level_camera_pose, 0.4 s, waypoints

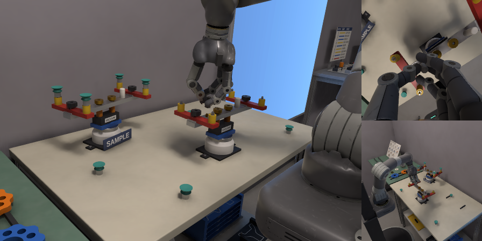R 91 230 840, -2 98 21, 99 -1 13, 11, tips 0 -13 175, 30 -4 173, 0 22 179, -30 -4 173. Base. Camera 428, 2 34 94, 100 -6 0
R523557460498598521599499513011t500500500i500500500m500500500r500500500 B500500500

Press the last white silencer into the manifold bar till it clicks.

R523561460499598521599499511000t500514494i500499500m500473488r500499500
